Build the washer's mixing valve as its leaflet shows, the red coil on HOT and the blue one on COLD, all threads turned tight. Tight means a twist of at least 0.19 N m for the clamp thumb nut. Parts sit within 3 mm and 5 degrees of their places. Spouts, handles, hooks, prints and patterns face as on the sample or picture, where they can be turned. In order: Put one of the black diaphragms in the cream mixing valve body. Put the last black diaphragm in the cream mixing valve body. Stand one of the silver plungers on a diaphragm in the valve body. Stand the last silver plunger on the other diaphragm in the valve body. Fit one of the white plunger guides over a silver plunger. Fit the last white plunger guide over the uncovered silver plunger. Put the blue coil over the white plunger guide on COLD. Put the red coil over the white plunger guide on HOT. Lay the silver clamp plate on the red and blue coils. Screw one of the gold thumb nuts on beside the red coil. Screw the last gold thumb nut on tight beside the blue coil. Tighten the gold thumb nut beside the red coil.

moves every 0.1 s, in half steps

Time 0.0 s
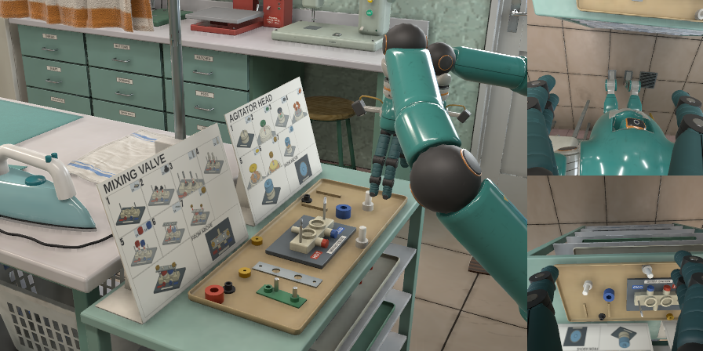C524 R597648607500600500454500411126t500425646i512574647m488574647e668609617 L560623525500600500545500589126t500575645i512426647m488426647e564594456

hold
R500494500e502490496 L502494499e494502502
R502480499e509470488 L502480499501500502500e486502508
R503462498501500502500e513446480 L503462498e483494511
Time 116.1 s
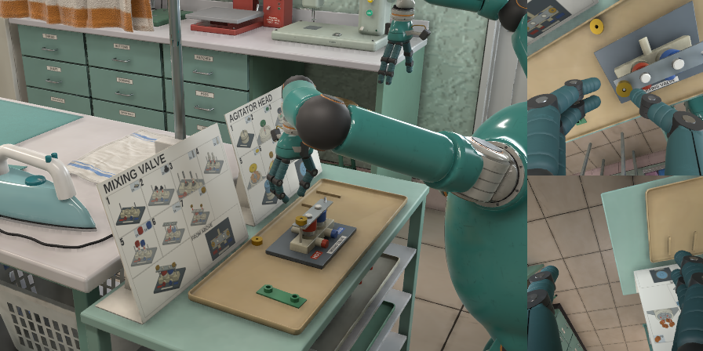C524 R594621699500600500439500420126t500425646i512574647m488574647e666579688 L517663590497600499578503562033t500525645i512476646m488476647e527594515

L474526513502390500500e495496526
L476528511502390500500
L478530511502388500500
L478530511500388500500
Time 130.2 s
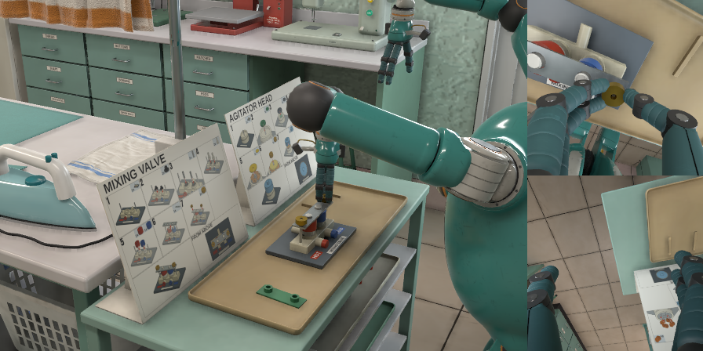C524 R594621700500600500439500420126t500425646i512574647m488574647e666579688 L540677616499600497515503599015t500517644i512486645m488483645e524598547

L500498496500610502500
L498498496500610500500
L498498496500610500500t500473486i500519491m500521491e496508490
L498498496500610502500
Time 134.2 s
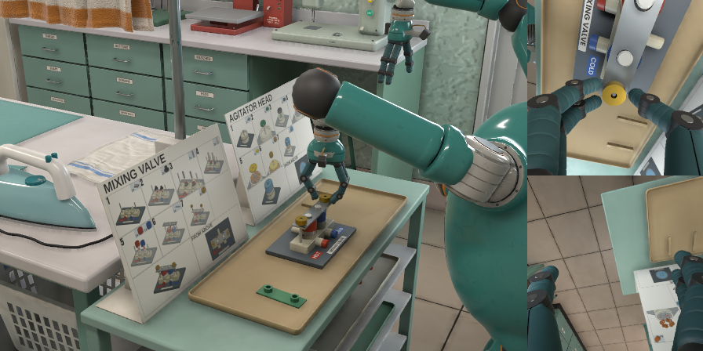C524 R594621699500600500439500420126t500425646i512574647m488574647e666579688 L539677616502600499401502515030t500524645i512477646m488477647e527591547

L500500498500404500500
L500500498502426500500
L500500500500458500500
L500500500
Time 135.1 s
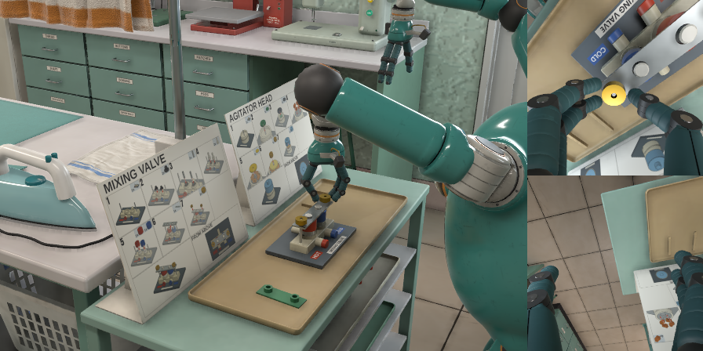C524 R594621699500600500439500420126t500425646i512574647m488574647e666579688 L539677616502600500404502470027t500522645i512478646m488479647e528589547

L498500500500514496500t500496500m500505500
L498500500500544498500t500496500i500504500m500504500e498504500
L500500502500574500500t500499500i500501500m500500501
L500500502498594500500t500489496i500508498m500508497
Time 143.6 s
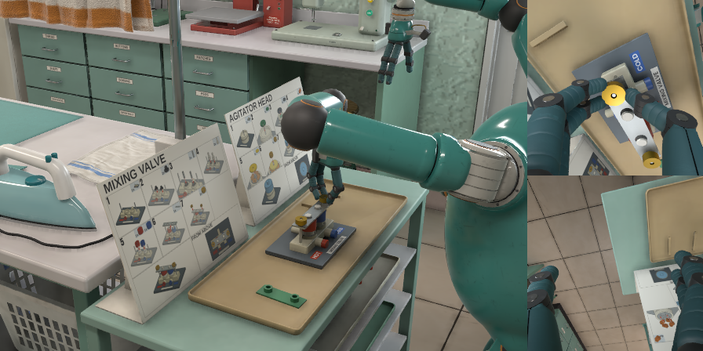C524 R594621699500600500439500420126t500425646i512574647m488574647e666579688 L540677616499600503554503416019t500519645i512483646m488483646e521606542

L496500500500542502500
hold
hold
hold
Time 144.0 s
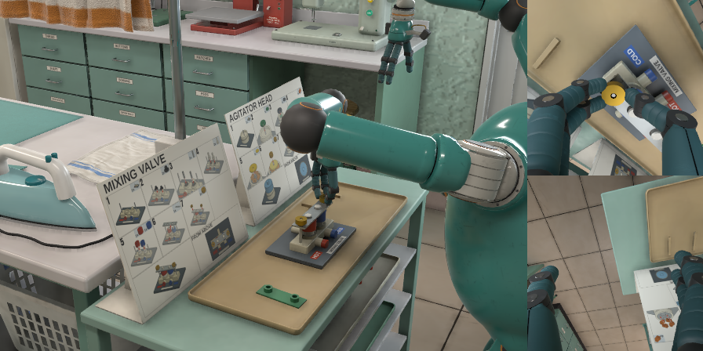C524 R594621699500600500439500420126t500425646i512574647m488574647e666579688 L540677616500600503530503405019t500519645i512483646m488483646e521606542

L498500500498496500500t500496498i500503499m500502499
L500500500498490500500t500501500i500501500m500501500
L500498500498480500500t500502500i500499500m500499500e504490504
L500496500500464500500t500503500i500497500m500497500
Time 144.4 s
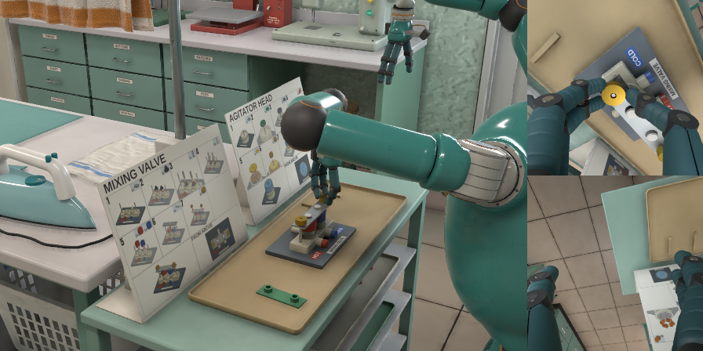C524 R594621699500600500439500420126t500425646i512574647m488574647e666579687 L540677616499600502539502408022t500520645i512482646m488482646e521606543

L500498500500434500500t500503500i500496500m500496500
L502502500500406498500m500497500
L502500502502392498500t500502500m500498500e504486506
L502498504502388500500i500498500m500498500
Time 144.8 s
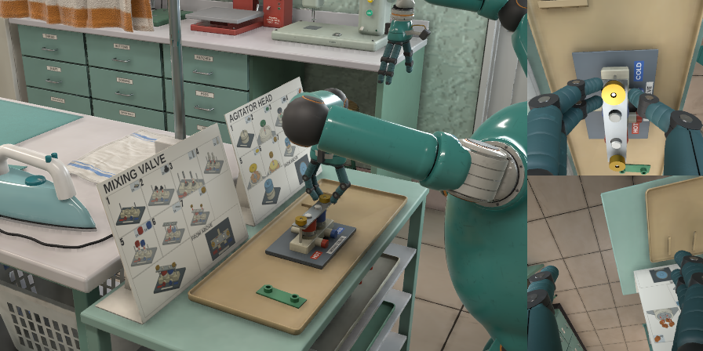C524 R594621699500600500439500420126t500425646i512574647m488574647e666578687 L540677616499600501583502445027t500523645i512479646m488478646e522604544

L502498502500384500500t500501500
L500500502500384498500e506486508
L500500502502384500500
L500500502502382500500
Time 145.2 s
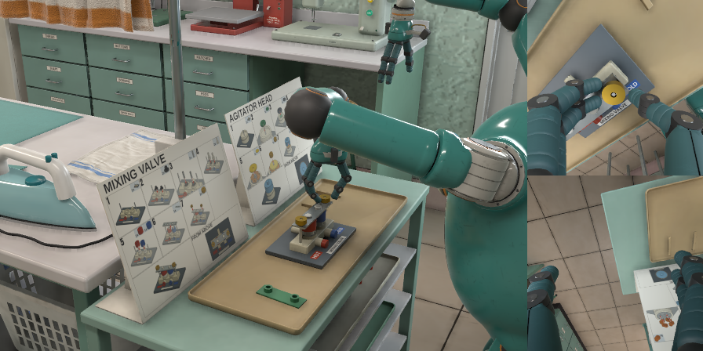C524 R594621699500600500439500420126t500425646i512574647m488574647e666578687 L540676616498600500593502537030t500524645i512477646m488477646e523600545

L500502502500384498500
L498500502500386498500e506484508
L498498502500386500500
L498498502500384500500
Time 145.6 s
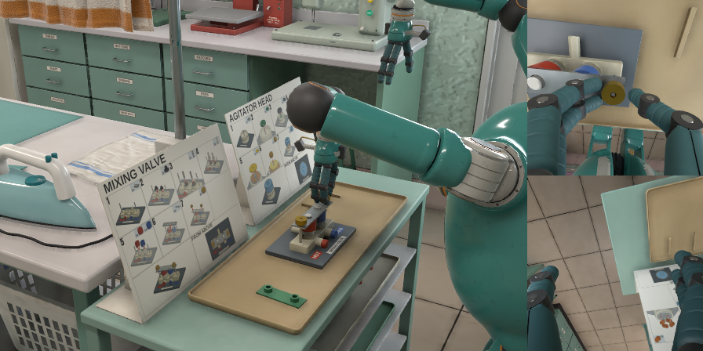C524 R594621699500600500439500420126t500425646i512574647m488574647e666579688 L540676616499600498533502594030t500524645i512477646m488477646e524598547

L500500502502384500500
L498502500502384500500e506484502
L498500498500384500500
L498500500500382498500
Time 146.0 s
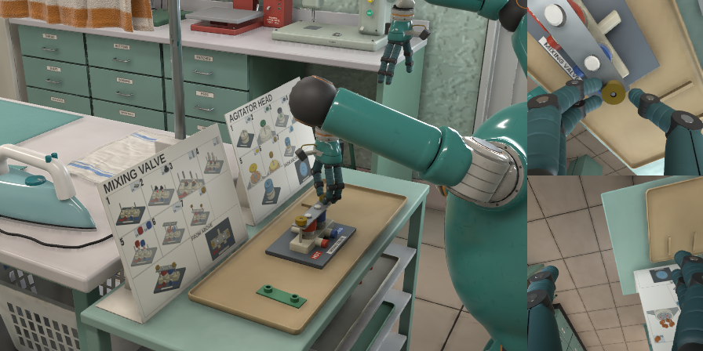C524 R594621699500600500439500420126t500425646i512574647m488574647e666579688 L540677616500600498451502587030t500524645i512477646m488477646e525595547

L498500500500384498500e508482500
L498500498500384498500
L500498498500384500500
L500502498500388500500
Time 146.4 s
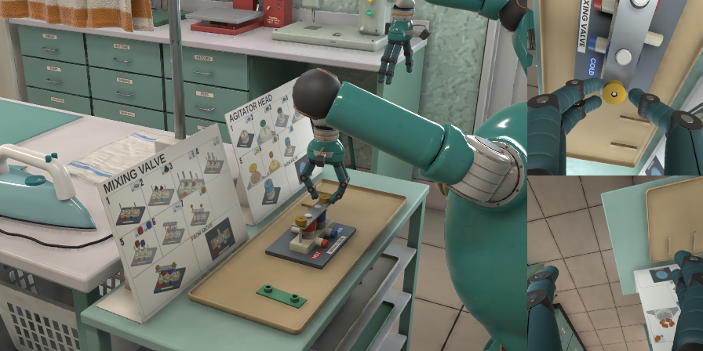C524 R594621699500600500439500420126t500425646i512574647m488574647e666578687 L539677616502600499402502520030t500524645i512477646m488477646e527592548

L500502498500404500500
L500502498500426500500
L500502498500458500500e506488502
hold
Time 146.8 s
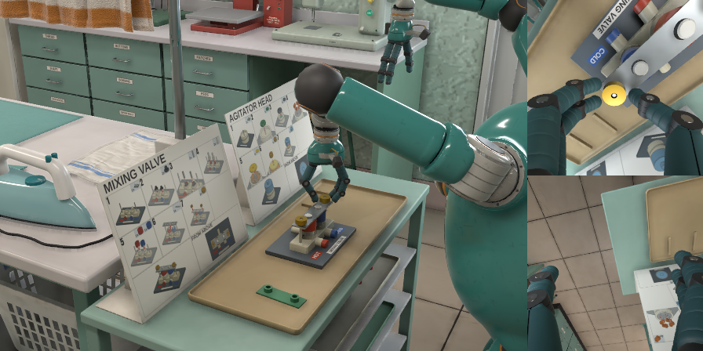C524 R594621699500600500439500420126t500425646i512574647m488574647e666578687 L539677616502600500403502476030t500524645i512477646m488477646e528589548

L500500500500498500500
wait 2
Lt500496500i500503500m500504500
Lt500493500i500507500m500507500
Lt500492498i500506499m500506499
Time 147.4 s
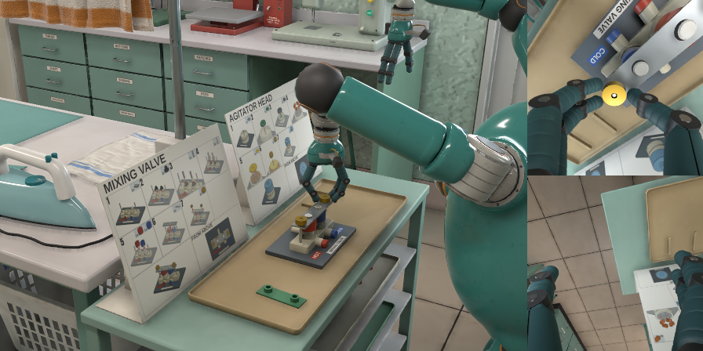C524 R594621699500600500439500420126t500425646i512574647m488574647e666578687 L539677616502600500403502475024t500521645i512480646m488480646e528589548

Lt500500501i500502500m500502500
Lt500501500i500499500m500504500
Lt500493498i500505499m500505499
Lt500480491i500515495m500514495
Lt500471485i500521491m500520491
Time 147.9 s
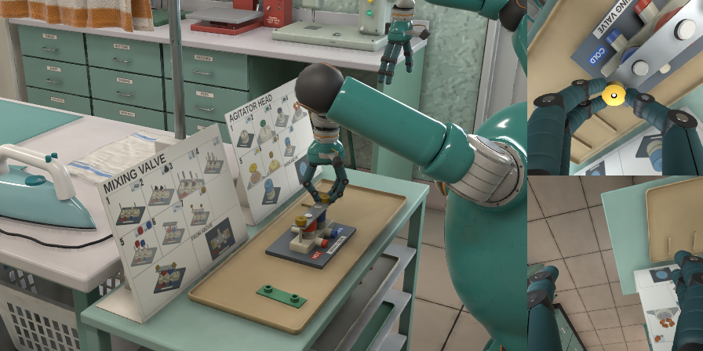C524 R594621699500600500439500420126t500425646i512574647m488574647e666578687 L539677616502600500403502475017t500518645i512483646m488485646e528589548

L500500500500508500500t500478489i500516493m500516493
L500498500500544498500t500477489i500517493m500517493
L500498500500576498500i500518493
L500498500500560498500t500477489
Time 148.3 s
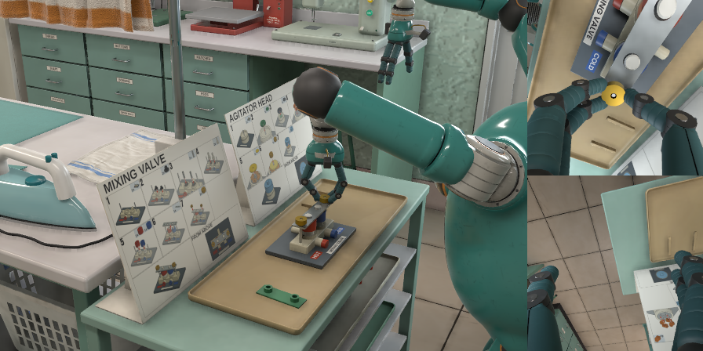C524 R594621699500600500439500420126t500425646i512574647m488574647e666578687 L539677616503600499401503510016t500517644i512483646m488485646e527591547

L500498500500524500500t500476489i500519493m500518493
Lt500475488i500519492m500518492
Li500520492m500519492
Lt500475487i500521491m500520491
Lt500474487
Li500522491m500521491
L500496498t500473486
Li500522490m500522490
Lt500471484i500524489m500523489
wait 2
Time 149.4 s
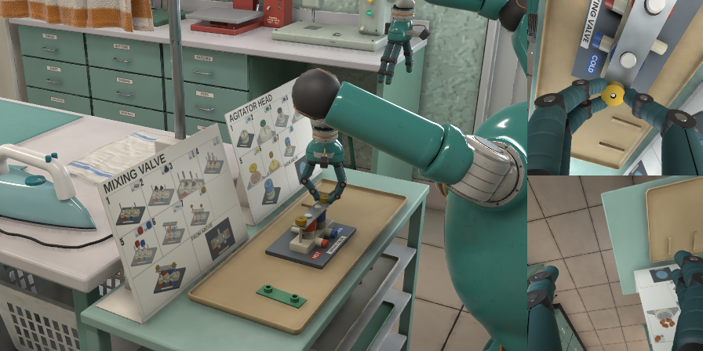C524 R594621699500600500439500420126t500425646i512574647m488574647e666578687 L539677616503600499401503515015t500516644i512484646m488485646e527592547

L502498500500542500500
L502498500500586500500
L502496500500602500500e496510502
L502496500500596500500
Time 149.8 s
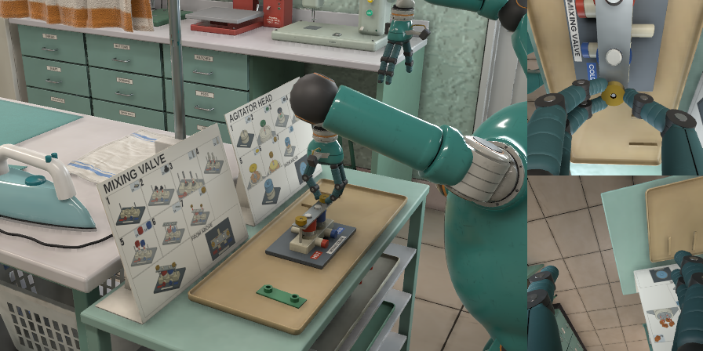C524 R594621699500600500439500420126t500425646i512574647m488574647e666578687 L539677616503600498419503559015t500517644i512484646m488485646e526594547

L500496498500564502500
L500496498
hold
hold
